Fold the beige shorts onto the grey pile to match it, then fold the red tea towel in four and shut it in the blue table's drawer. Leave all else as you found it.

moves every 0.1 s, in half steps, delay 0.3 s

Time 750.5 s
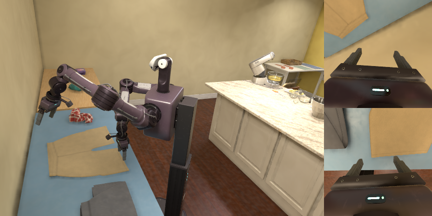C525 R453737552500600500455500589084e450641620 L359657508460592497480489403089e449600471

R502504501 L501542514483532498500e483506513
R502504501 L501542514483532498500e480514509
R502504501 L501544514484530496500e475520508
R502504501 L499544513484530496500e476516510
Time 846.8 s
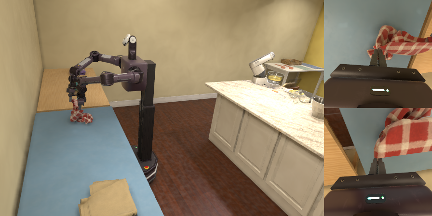C525 R301732739485597480538487409002e344638815 L338727692479596519463475589002e413637642

R515440511493500504500 L508448482495498503500
R516442513495500503500e513480528 L506448482497498505500
R516440513495502503500e515478525 L508450483497498505500
R516440513495502503500e515480527 L508448482495498505500e516472500
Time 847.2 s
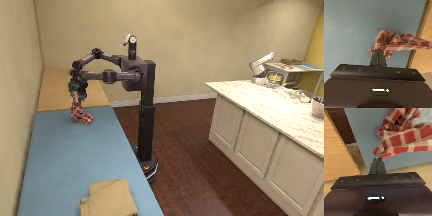C525 R304719741482595476538484409002e347633824 L339716688475596515463477590002e418631639

R515442517495500505500 L509448479495496505500
R511444520497500505500 L509452477495496503500
R509458518499500502500 L509464479494496501500
R504474517500500502500 L507476478494494501500
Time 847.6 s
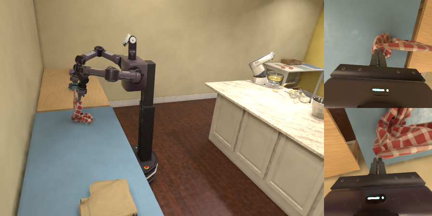C525 R307706743479593471538480409002e351629831 L340705685471595512464477590002e422626637

R500490515 L505490480
R497498513
hold
hold
